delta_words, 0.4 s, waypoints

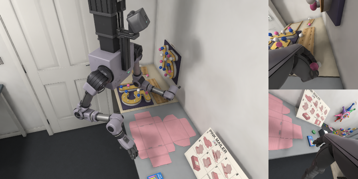R -56 1118 724, -5 99 -10, 90 0 -44, 96, tips 15 -12 123, 26 105 124, 5 106 125, -16 106 122, -40 102 103. L 332 1232 1376, 33 94 10, 60 -13 -79, 23, tips 14 -27 124, 22 -63 125, 5 -65 125, -12 -41 58, -27 -38 54. Base. Camera 2082, -1 63 78, 100 2 0

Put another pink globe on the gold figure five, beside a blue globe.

R right 1 up 1 near 1t500500500 L left 53 up 27 away 5 tipnear 14 cw 4 tipleft 7 close 14t502480494i499510497m500508497r500500499l500499498 B500500500
